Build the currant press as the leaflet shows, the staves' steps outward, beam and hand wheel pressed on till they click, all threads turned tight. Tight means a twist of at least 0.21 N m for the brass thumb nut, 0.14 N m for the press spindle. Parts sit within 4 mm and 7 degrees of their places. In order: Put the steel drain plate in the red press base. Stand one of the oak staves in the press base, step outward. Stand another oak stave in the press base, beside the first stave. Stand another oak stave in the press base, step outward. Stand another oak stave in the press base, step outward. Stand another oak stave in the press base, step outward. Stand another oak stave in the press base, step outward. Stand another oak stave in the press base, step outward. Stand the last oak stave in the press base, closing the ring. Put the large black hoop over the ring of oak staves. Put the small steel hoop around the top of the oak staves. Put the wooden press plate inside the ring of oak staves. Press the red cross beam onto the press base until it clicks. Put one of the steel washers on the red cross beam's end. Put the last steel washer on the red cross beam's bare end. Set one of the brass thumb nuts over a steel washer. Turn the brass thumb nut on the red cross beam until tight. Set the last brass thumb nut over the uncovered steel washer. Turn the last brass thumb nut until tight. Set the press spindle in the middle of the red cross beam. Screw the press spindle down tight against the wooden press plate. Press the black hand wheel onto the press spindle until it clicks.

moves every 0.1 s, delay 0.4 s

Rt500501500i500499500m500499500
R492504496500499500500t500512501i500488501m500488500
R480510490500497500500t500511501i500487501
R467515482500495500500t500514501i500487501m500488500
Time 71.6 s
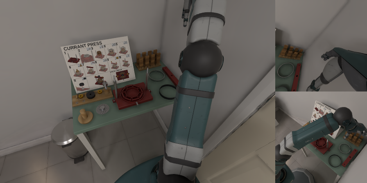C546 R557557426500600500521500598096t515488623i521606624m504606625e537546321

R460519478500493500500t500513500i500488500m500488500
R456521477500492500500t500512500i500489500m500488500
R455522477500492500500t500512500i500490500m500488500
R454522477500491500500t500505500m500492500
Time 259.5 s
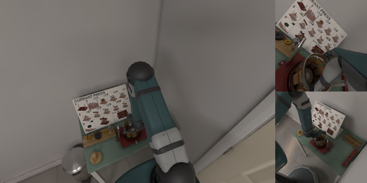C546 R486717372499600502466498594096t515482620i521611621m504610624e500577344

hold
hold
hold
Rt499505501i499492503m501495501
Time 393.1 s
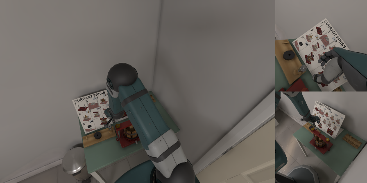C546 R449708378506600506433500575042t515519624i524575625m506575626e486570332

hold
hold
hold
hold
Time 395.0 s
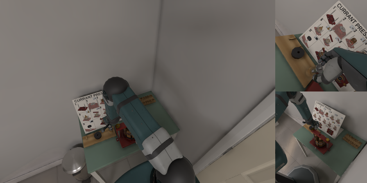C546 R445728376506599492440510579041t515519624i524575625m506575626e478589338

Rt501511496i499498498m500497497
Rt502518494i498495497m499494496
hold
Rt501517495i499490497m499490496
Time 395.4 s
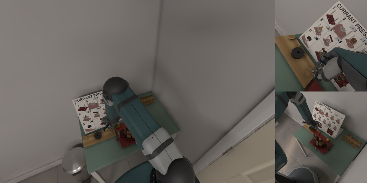C546 R445728376506599492440510579024t515526625i524564626m507565627e478589338

hold
Ri499490498
hold
hold
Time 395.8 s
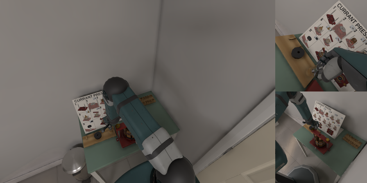C546 R445729376506599492440510579023t515529624i524566625m506566625e478589338

R500494500
R501486500
R501474500
R502463501
R508454503500502500500
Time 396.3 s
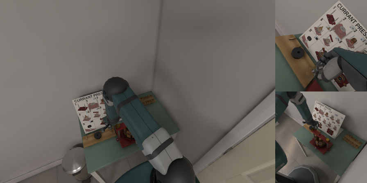C546 R445728376506599492440510579022t515528624i524565625m506566625e478589338

R517450506500504500500
R527452509499506500500
R534455510499507500500
R539459507500508500500
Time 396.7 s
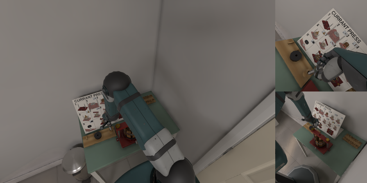C546 R445716376506599492440510580022t515528624i524565625m506566625e480581335

R542461502500508500500
R545463496500508499500
R546466491499508499500
R547469488499509499500
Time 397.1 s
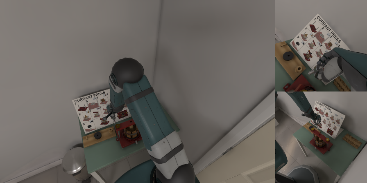C546 R457697379505599491448510585022t515528624i524565626m506566625e490564330

R545475487500509500500
R534492489500507500500
R520509494
R509515499499501499500
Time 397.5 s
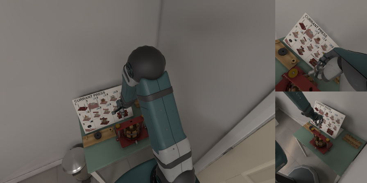C546 R475682377504599491458510590022t515528624i524565626m506566625e503550321

R504512501
R502506501
Ri498491497m501491497
hold
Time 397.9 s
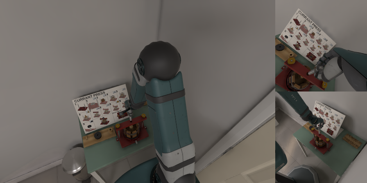C546 R486680373503599490466510593022t515528624i524565626m506566625e511545316

hold
hold
hold
hold
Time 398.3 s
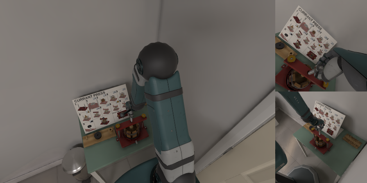C546 R487683373504599490466511593022t515528624i524565625m506566625e510546319

R500503499503501502500
R500507498505502503500
R500511498
R500513499
R500515500
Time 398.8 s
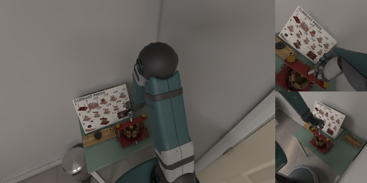C546 R487683373504599490466510594022t515528624i524565625m507566625e510546319

R500516500
R500517500
R500517500
R500517500
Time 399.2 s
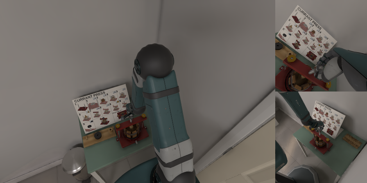C546 R487688372501600494467506594022t515528624i524565625m507566625e509549323

R500515500
R500510500
R501503500500502501500
R501500500500510506500
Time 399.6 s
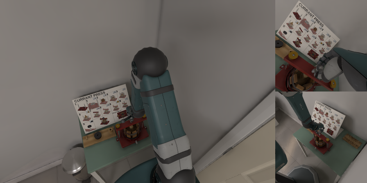C546 R487695372501600494467506594022t515528624i524565625m507566625e507555328

R502501500499518512500
R503501499500523516500
R504501499501524517500
R504501498502523519500
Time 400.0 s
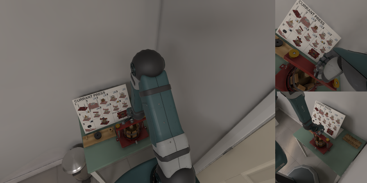C546 R487698373499600494470505595022t514528624i524565625m507566625e506558332

R503502498503521518500
R502501498503514512500
R501501499501506505500
hold
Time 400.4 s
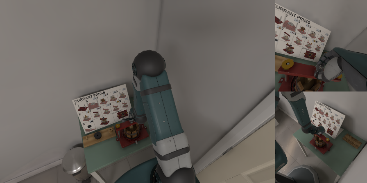C546 R487698372476597499500502600022t514528624i524565625m507566625e507560334

R500500500500500500500
R500501500t502513497i499493498m499493498
Rt501504499i500498499m500498499
Rt500499500i500501500m500501500
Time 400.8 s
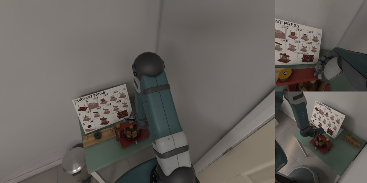C546 R487698372462592506517500599022t514528624i524565625m507566625e507563337

Rt499497500i500503500m500503500
Rt499495500i500505500m500505500
Rt500489500i499512500m500511500
Rt501491500i500510500
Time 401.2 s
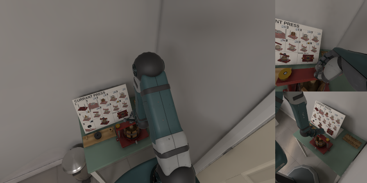C546 R487698372462592506517500599024t515527624i524566625m507566625e507563337

Ri500506500m500506500
Rm500501500
hold
R500500500500499499500
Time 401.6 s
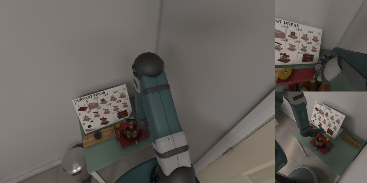C546 R487699372462592506517500599040t514520624i524574625m507575625e507563337

R498499501498491491500
R497499502495481483500
R496498502494476480500
R496499502494475480500
R495501506494475482500
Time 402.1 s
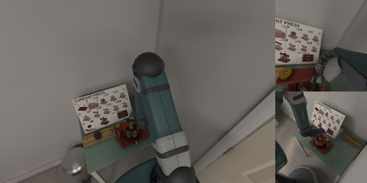C546 R487699372464593505515500599047t515516624i524578625m507578625e507563337

R492502509495477485500
R487502509497484491500
R483501508498491496500
R484500511
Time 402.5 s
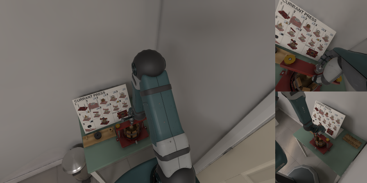C546 R487699373492599490482509598047t515516624i524578625m507577625e506559333

R488500515t500505500
R495500518501501501500
R503500519501503501500t497510500
R512500515501504501500t493510500
